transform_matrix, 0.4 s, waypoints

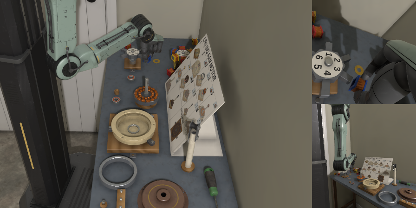R 289 340 74, -2 1 -100, 32 95 1, 11, tips 19 36 148, 21 77 150, 8 54 76, -14 52 67. Base. Camera 506 -1028 1019, -9 74 -66, 98 17 5
matrix: -0.947 0.319 -0.022 0.289 0.319 0.948 0.014 0.340 0.025 0.007 -1.000 0.074; gripper: 0.011; thumb: 0.019 0.036 0.148; index: 0.021 0.077 0.150; middle: 0.008 0.054 0.076; ring: -0.014 0.052 0.067
base: 0.000 0.000 0.000

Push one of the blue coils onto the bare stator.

matrix: -0.950 0.311 -0.024 0.282 0.311 0.950 0.026 0.343 0.031 0.017 -0.999 0.074; gripper: 0.000; thumb: 0.022 0.052 0.143; index: 0.023 0.061 0.145
